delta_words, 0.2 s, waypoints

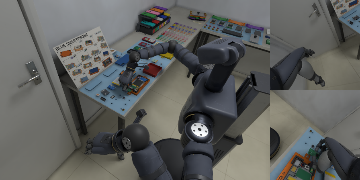R -2 764 788, 2 100 -2, -51 0 -86, 9, tips 18 29 107, 18 63 108, 6 45 66, -10 42 58, -21 40 53. L -64 581 275, 0 100 0, 93 0 -37, 96, tips 15 12 123, 21 -106 124, 4 -106 125, -13 -107 122, -28 -104 102. Base. Camera 800, 5 69 72, 100 -7 0

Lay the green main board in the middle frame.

R right 34 down 8 away 54 cw 2 tipright 1 close 9t500503498i501495498m500500500r500500500l500500500 L near 1 B500500500
